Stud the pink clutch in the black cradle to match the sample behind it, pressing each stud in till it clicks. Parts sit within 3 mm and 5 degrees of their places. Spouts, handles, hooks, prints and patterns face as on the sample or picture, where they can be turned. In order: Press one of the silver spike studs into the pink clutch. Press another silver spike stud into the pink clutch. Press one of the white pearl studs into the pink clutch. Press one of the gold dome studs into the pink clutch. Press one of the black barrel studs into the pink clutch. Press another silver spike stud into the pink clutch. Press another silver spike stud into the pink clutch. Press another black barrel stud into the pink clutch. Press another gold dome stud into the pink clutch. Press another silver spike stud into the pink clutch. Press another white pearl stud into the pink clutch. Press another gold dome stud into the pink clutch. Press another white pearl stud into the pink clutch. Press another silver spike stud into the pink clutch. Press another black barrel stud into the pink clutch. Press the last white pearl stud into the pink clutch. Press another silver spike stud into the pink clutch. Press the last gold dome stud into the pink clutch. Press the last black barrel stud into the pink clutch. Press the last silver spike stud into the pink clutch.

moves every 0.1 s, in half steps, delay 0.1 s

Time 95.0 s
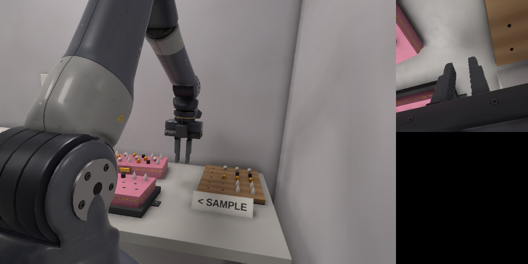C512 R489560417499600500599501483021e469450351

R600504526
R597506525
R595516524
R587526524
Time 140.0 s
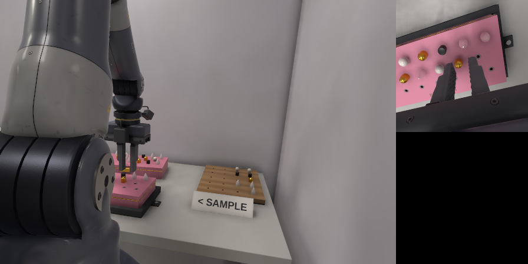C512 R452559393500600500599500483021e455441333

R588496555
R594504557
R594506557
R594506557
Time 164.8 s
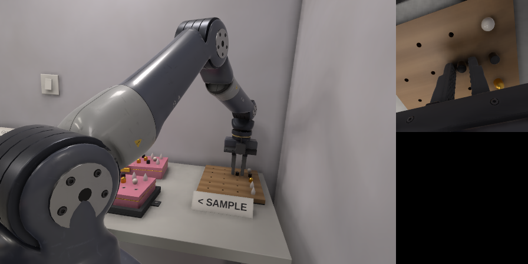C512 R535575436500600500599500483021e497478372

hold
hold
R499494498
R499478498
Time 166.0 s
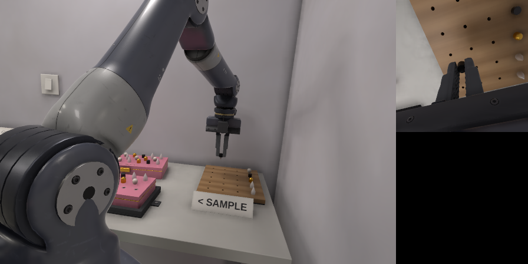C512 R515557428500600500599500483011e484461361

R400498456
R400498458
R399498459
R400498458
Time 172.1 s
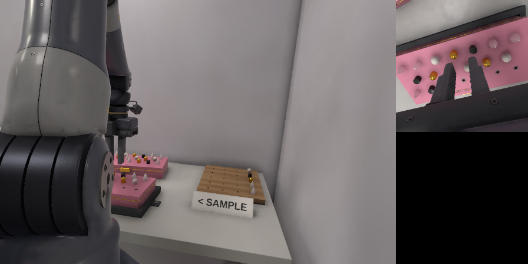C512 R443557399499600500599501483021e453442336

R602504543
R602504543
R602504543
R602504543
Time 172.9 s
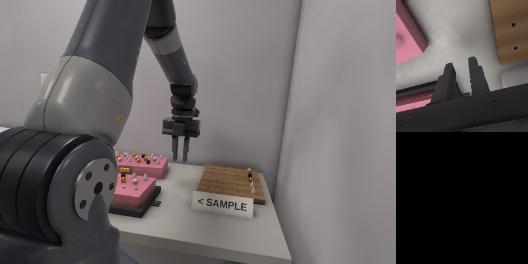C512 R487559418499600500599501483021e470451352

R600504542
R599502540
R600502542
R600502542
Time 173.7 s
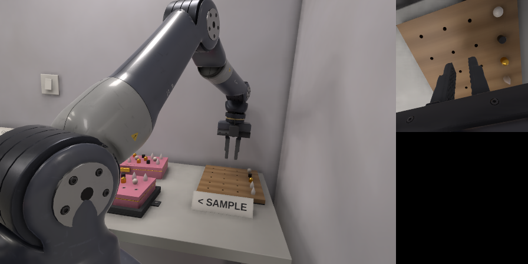C512 R531561438499600500599501483021e493472369

R575526530
R552532520
R526526511
hold
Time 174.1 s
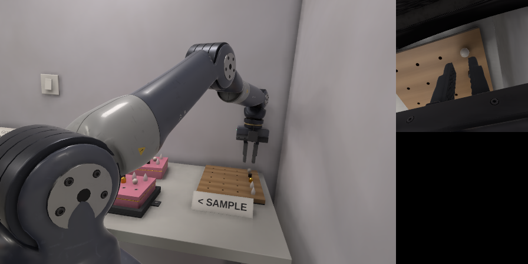C512 R547567445499600500599501483021e503490376

R502500499
hold
hold
hold
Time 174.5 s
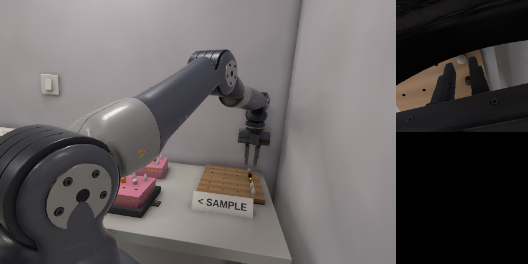C512 R548568446500600500599500483021e503492376

hold
R497498499
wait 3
R499514498
R499528498
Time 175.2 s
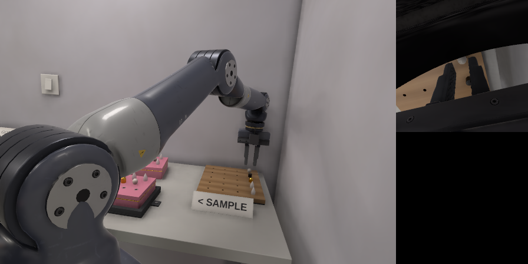C512 R548569446500600500599500483021e503492376

R499532498
R499524498
R498512496
hold
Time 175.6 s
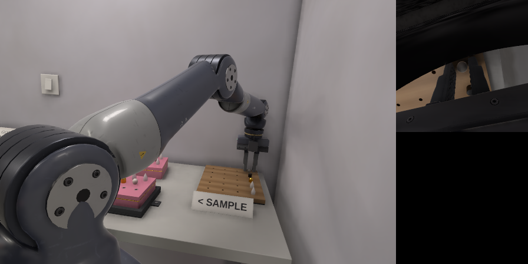C512 R548575446500600500599500483021e504494377

hold
R502498499500500500479
hold
hold
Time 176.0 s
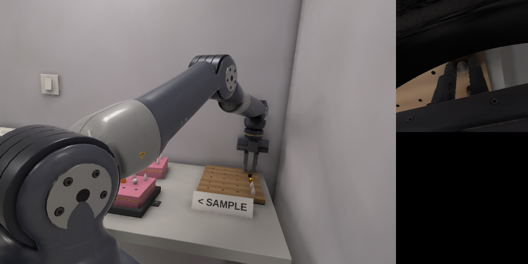C512 R548575446500600500599500483015e504494377

hold
R499494498
R499478498
R498456496
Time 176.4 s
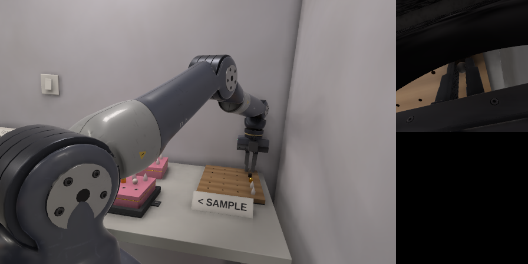C512 R548574446500600500599500483013e504494377

R489430492
R477416487
R447432474
R421462463
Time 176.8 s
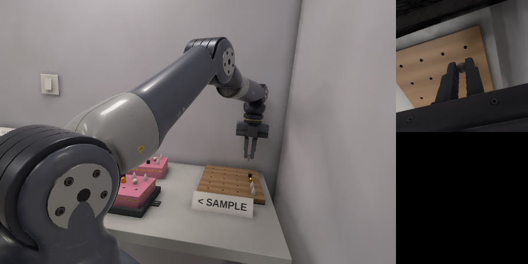C512 R544560444500600500599500483013e501486375

R408484454
R407496452
R404498452
R404498452
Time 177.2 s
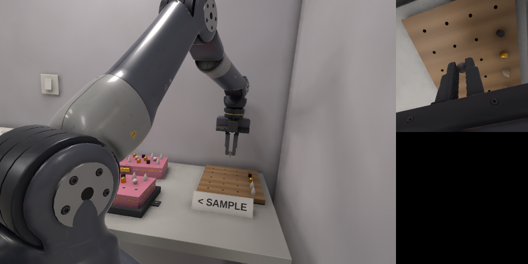C512 R524557434500600500599500483013e489467366

R404498452
R405498453
R405498453
R406498451
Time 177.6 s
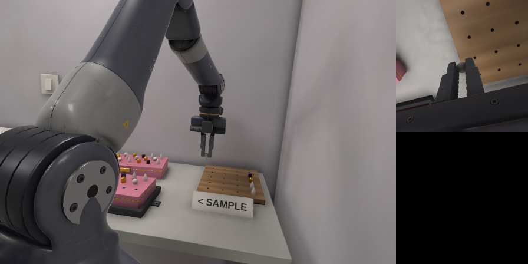C512 R503557424500600500599500483013e478456357

R404498452
R405498453
R405498453
R404498452
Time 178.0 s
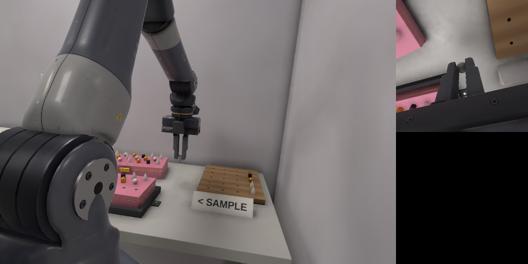C512 R482557413500600500599500483013e468448348

R404498452
R405498453
R405500453
R404500452
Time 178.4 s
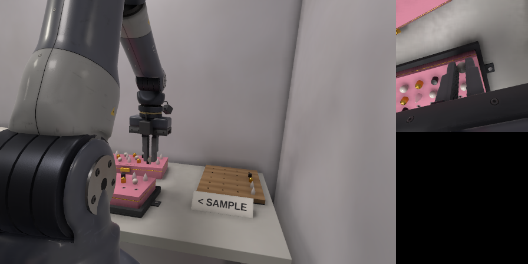C512 R461556403501600500599499483013e459444339

R407498452
R407498452
R405500453
R409502458
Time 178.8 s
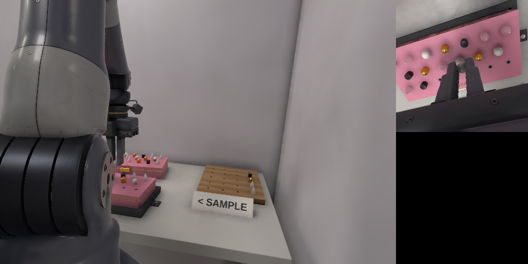C512 R440556392501600500599499483013e453441332

R430510467
R456516478
R481516490
R495512498
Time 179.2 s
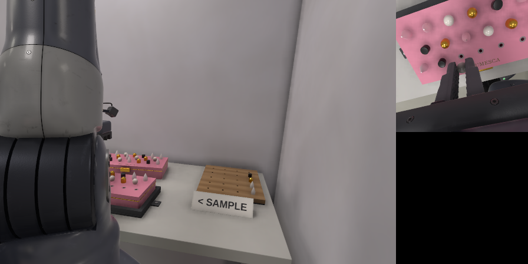C512 R427559386501600500599499483013e448441330

hold
hold
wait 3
R504500500
hold
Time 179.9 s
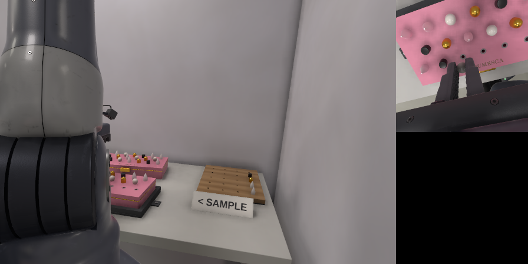C512 R426560386500600500599500483013e448441331

hold
hold
R502512499
R502524499
R502526499
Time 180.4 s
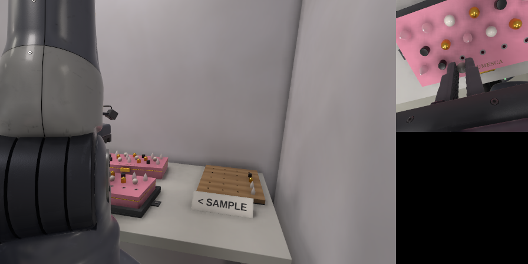C512 R427561386500600500599500483013e447441332

R501520497
R503520496
R502520499
R502520499
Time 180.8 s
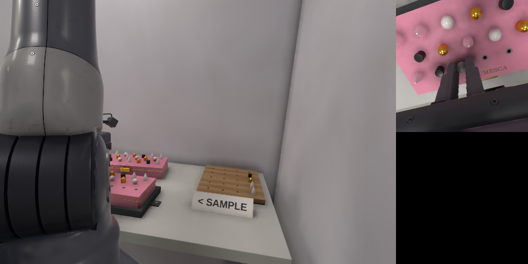C512 R427567386500600500599500483013e446443336

R502524499
R502526499
R501522497
R501508497
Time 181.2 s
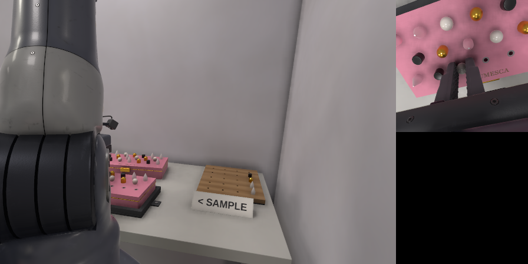C512 R427568386500600501599500483013e445443337

R501498497
R501494497
R502492499
hold
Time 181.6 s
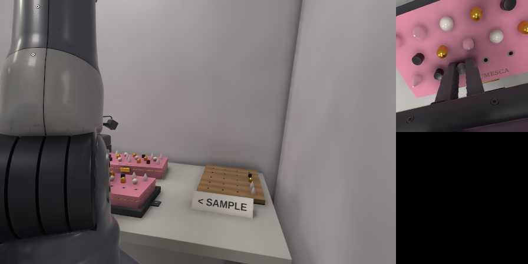C512 R427568386500600500599500483013e446443336

hold
hold
R502498499
R502500499500500500510
R502500499500500500509
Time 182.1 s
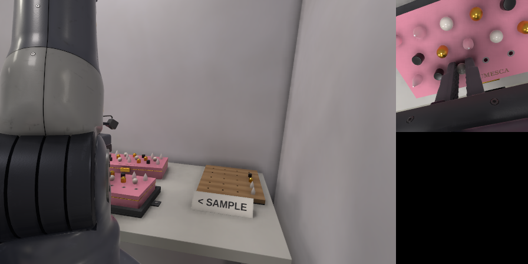C512 R427567386500600500599500483013e446443336

hold
hold
R501496497
R501476497
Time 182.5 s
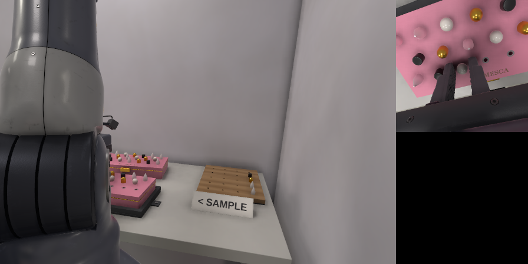C512 R427567386500600500599500483022e446443337

R506456499
R530450502
R560456506
R585474511
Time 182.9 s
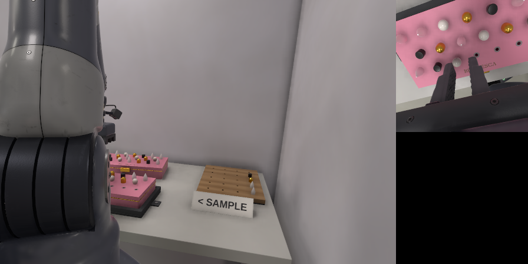C512 R431559386500600500599500483022e449441331

R601494512
R609504512
R610506511
R610506511
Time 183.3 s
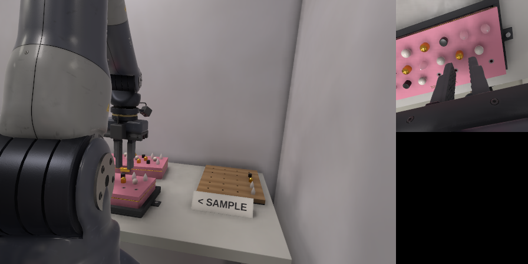C512 R452557389499600500599501483022e455440328

R609506512
R609506512
R609504512501500497500
R611504513
